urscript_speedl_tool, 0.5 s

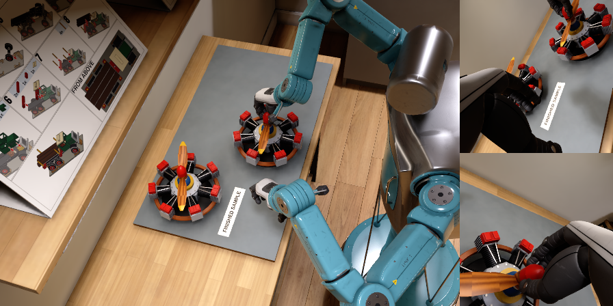R 21 1261 1050, 0 100 0, -63 0 78, 20, tips 16 30 124, 22 64 125, 4 66 126. L 19 1212 707, 0 100 -1, 60 -1 -80, 63, tips 15 -8 124, 21 -86 125, 4 -86 126. Base. Camera 1427, -6 81 59, 100 7 0

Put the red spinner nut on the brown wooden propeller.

speedl(in_tool([-0.006, -0.003, 0.001, 0.00, -0.01, -1.81]), a=5) # right
rq_move(175) # right
set_thumb([-0.002, -0.018, 0.001]) # right
set_index([0.001, 0.017, 0.002]) # right
set_middle([0.000, 0.016, 0.001]) # right
speedl(in_tool([0.000, 0.000, 0.000, 0.00, 0.00, 0.00]), a=5) # left
rq_move(88) # left
set_thumb([0.000, 0.000, 0.000]) # left
set_index([0.000, 0.000, 0.000]) # left
set_middle([0.000, 0.000, 0.000]) # left
set_base([0.000, 0.000, 0.000])
